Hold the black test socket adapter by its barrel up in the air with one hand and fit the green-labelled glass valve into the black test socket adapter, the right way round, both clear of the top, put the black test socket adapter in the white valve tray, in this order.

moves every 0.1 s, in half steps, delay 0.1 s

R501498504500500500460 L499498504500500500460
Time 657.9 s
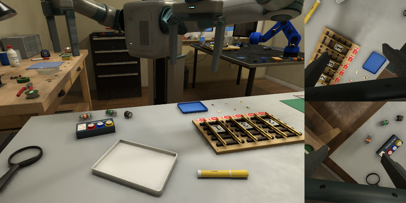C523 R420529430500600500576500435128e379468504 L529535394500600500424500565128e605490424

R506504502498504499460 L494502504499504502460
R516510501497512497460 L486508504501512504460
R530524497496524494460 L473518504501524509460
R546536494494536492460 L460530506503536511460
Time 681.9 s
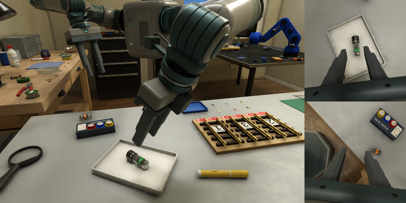C523 R443551436525595481436502424045e369476511 L494566348465589530564499577041e562494401

done
